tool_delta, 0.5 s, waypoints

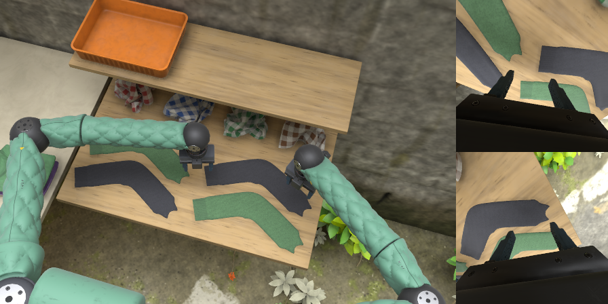R 244 1583 696, 0 100 0, 78 0 -62, 72. L -91 1592 775, 0 100 0, 100 0 2, 72. Base. Camera 1705, 0 89 46, 100 -1 0

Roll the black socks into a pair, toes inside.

R510503574500501516489 L524563564499501490489 B500500500
